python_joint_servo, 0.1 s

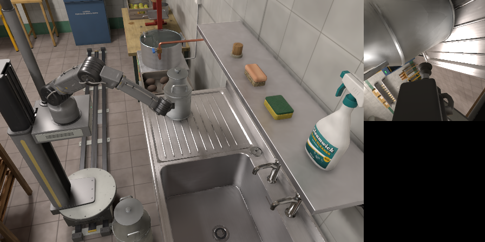R joints 40 48 21 82 42 63 -31, 622 -96 1058, 28 74 -61, -15 -60 -79, 40. Torso joints 578. Camera 429 -1205 1992, 17 71 -68, 98 -22 2
arm.servo_j([0.692, 0.845, 0.372, 1.433, 0.725, 1.097, -0.545])
arm.gripper.move(0.040)
torso.move(0.578)

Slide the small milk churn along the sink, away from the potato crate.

arm.servo_j([0.703, 0.940, 0.380, 1.377, 0.787, 1.120, -0.485])
